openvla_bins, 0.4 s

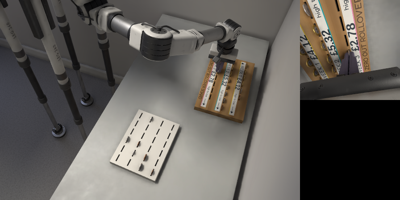R 307 -138 1261, 0 58 81, -94 -28 20, 1. Base. Camera 978, 0 -59 -81

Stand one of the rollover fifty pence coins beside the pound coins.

128 128 129 128 128 128 36 128 128 128
